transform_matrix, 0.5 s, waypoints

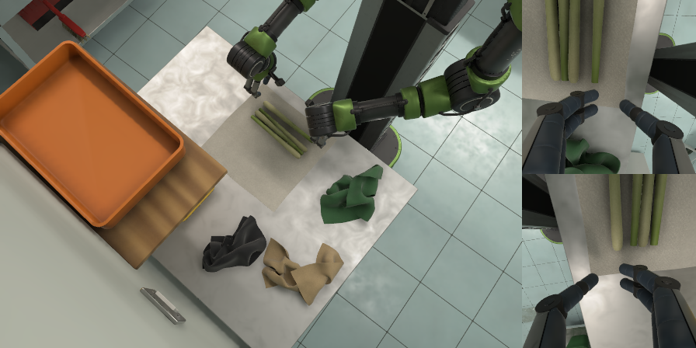R 237 -230 870, 6 -1 -100, 100 0 6, 29, tips 0 -24 146, 12 23 147, -12 23 147. L 232 21 870, 3 -1 -100, -100 0 -3, 29, tips 0 23 145, 12 -23 146, -12 -23 147. Base. Camera 729 210 2141, -21 -19 -96, -66 75 0
right matrix: -0.001 0.998 0.055 0.237 1.000 0.001 -0.006 -0.230 -0.006 0.055 -0.998 0.870; gripper: 0.029; thumb: 0.000 -0.024 0.146; index: 0.012 0.023 0.147; middle: -0.012 0.023 0.147
left matrix: -0.002 -1.000 0.030 0.232 -1.000 0.001 -0.007 0.021 0.007 -0.030 -1.000 0.870; gripper: 0.029; thumb: 0.000 0.023 0.145; index: 0.012 -0.023 0.146; middle: -0.012 -0.023 0.147
base: 0.000 0.000 0.000

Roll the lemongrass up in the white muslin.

right matrix: -0.001 0.999 0.041 0.230 1.000 0.001 -0.001 -0.224 -0.001 0.041 -0.999 0.865; thumb: 0.000 -0.024 0.145; middle: -0.012 0.022 0.146
left matrix: -0.001 -1.000 0.025 0.229 -1.000 0.001 -0.001 0.032 0.001 -0.025 -1.000 0.865; thumb: 0.000 0.024 0.145; index: 0.012 -0.022 0.146
